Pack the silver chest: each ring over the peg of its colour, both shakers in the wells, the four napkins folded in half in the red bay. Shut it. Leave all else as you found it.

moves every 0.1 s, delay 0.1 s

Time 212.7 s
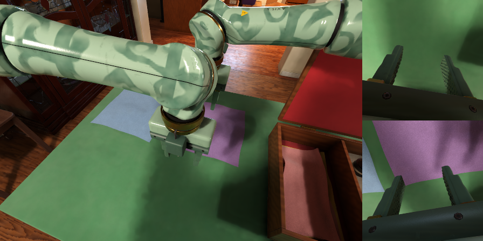C549 R516588342499600500594501467056e580524307 L503588298500600500594500467056e431520296 E494549

R513503520503500499500 L512504520503500499500
R516504526504500498500 L515504526504500499500
R519505531505500498500 L517505532505500498500
R520505532506500498500 L518506534506500498500
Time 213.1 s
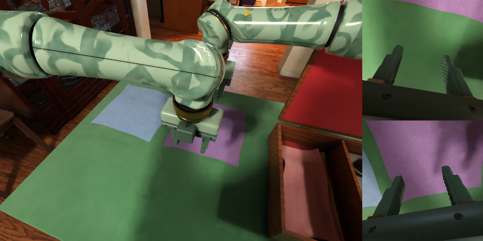C549 R522590352501600505594500467056e580525307 L509590308502600505594500467056e435523297 E494549

R520505532506500497500 L518505533506500498500
R517504528505500498500 L516504529505500498500
R513503522504500499500 L513504524504500499500
R510502517 L509502518503500499500
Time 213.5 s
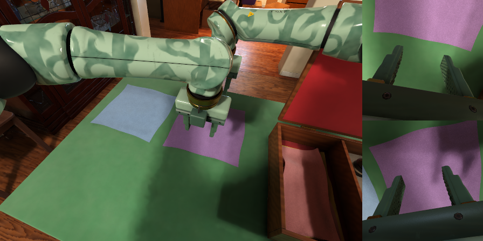C549 R530592365504599512594501467056e579527308 L516592321504599511594500467056e442528298 E494549

R508501512502500499500 L507501512502500499500
R504500505501500499500 L503500506
R501500501
hold
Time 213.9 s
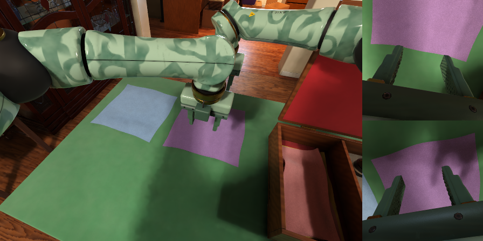C549 R532593369505599514594500467056e578528308 L518593326505599513594500467056e446530298 E494549

hold
R499508500 L501508499
R498517500 L502518499
R497528501 L503529500
R497535501 L502536500
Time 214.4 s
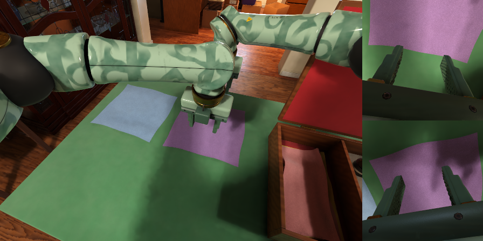C549 R532597369505599514594500467056e577530309 L519597325505599514594500467056e446532299 E494549

R498539501 L501539499501500500500
R498538500 L501538499
R499530499 L500531499
R500522499 L500522499
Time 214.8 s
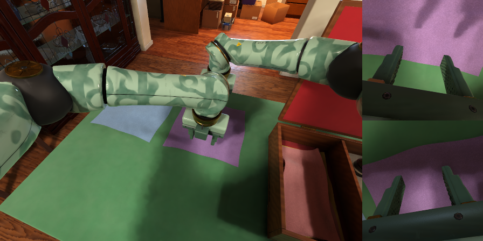C549 R531613370505599514594500467056e575540310 L519613326505599514595500467056e448543298 E494549

R500511500 L500511499
hold
hold
hold
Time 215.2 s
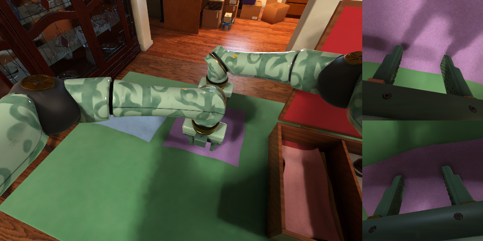C549 R531619370505599514594500467056e574543310 L519619325505599514594500467056e448547298 E494549

hold
hold
hold
R500498500
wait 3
R500503499 L500503500
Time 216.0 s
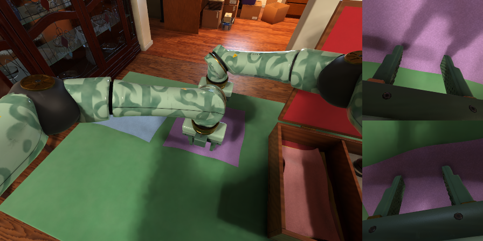C549 R531619370505599514594500467056e574543310 L519619325505599515594500467056e448547298 E494549

R500506499 L499506500
R500507499 L499507500
R500506499 L500505499
L500503499
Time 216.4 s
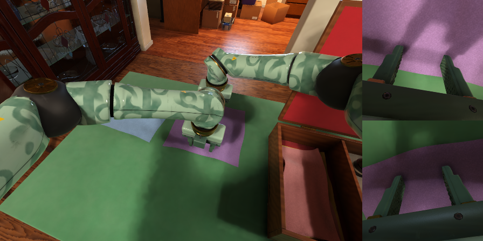C549 R531621370505599514594500467056e573545310 L519621326505599515594500467056e448548298 E494549

hold
hold
R500504499500499499495 L500503499500501501495
hold
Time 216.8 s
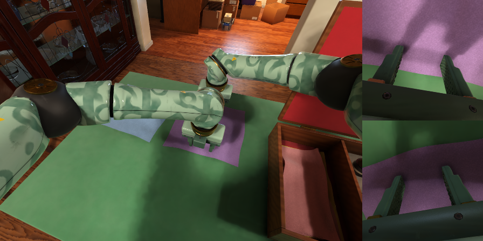C549 R531621370505599515594500467054e573545310 L519621326506599515595499467055e448548298 E494549

R501504499499500500500 L499503500500500501500
hold
R501504499499500499494 L499503500500500501494
hold
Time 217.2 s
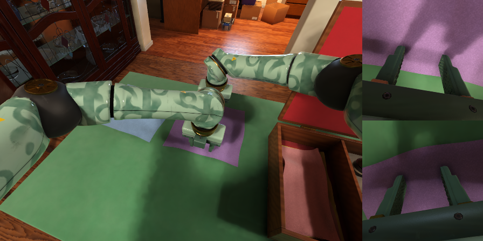C549 R531621371505599514594500467046e573545310 L520621326506599514594499467046e448548298 E494549

hold
hold
R502504499500500500495 L498503500500500501495
hold
hold
